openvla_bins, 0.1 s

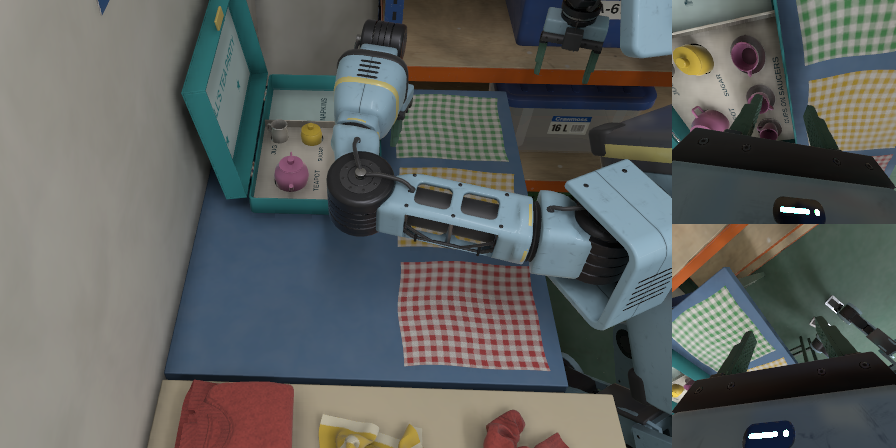R 449 -303 1342, 0 66 75, 94 25 -22, 83. L 80 -173 1294, 0 63 78, 91 32 -26, 59. Base. Camera 948, 0 -66 -75

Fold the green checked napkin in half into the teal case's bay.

123 130 130 128 137 138 185 132 124 132 128 135 137 136 128 128 128
